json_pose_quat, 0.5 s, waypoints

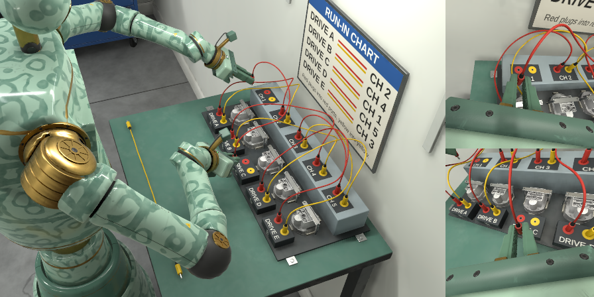R 474 -17 93, 70 38 -61, 47 -88 0, 11. L 635 250 137, 77 -20 -60, -26 -97 0, 11. Base. Camera 124 -855 1052, 25 66 -71, 94 -35 0
{"right": {"position": [0.474, -0.017, 0.093], "rotation": [0.110, -0.869, -0.217, -0.430], "gripper": 0.011}, "left": {"position": [0.635, 0.250, 0.137], "rotation": [0.058, 0.888, -0.115, 0.442], "gripper": 0.011}, "base": [0.000, 0.000, 0.000]}

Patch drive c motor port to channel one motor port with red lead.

{"right": {"position": [0.490, -0.009, 0.088], "rotation": [0.110, -0.868, -0.217, -0.433], "gripper": 0.000}, "left": {"position": [0.652, 0.246, 0.132], "rotation": [0.058, 0.885, -0.115, 0.447], "gripper": 0.000}}
